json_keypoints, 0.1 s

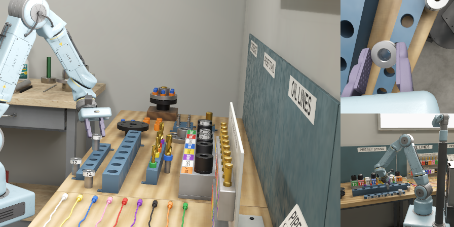R 377 -152 111, -27 -50 -82, -88 48 0, 35. Base. Camera -975 -1392 563, 81 56 -20, 57 -82 6
{"arm": {"points": [410.3, -91.3, 209.5, 401.4, -164.9, 111.2, 353.4, -138.4, 111.0]}, "base": [0.0, 0.0, 0.000]}

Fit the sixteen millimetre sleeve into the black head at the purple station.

{"arm": {"points": [424.8, -129.6, 227.7, 400.4, -194.8, 129.5, 382.9, -185.2, 129.5]}, "base": [0.0, 0.1, 0.000]}
